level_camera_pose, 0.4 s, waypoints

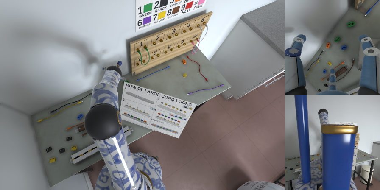R -159 814 464, -21 90 39, 55 44 -71, 142, tips 0 -82 147, 71 41 147, -71 41 147. Base. Camera 1016, 4 91 41, 100 -4 0
R460703366479590539555544429142t500500500i500500500m500500500 B500500500

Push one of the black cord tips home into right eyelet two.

R433731352501600502564501423142i499500500
